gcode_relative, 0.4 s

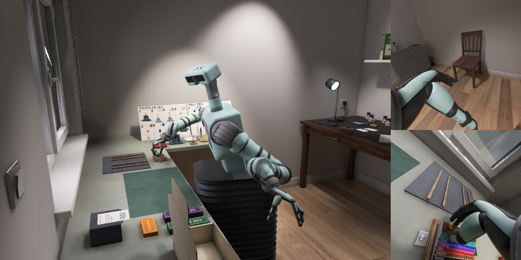R 408 -369 42, 6 1 -100, 98 -21 6, 20, tips 12 23 105, 20 56 105, 5 56 106. L -48 628 116, 23 52 -82, 91 -42 -2, 81, tips 13 10 103, 18 -89 104, 3 -90 105. Base. Camera 316 1463 649, -9 -97 -24, -100 9 -2

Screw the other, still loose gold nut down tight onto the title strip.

T1 G91 G1 X-0.7 Y-0.2 Z5.4 A0.0 B0.0 C1.5 S24.2
T1 M100 (thumb) 0.6 -1.3 0.0
T1 M100 (index) 0.1 2.1 0.0
T1 M100 (middle) 1.0 2.1 0.0
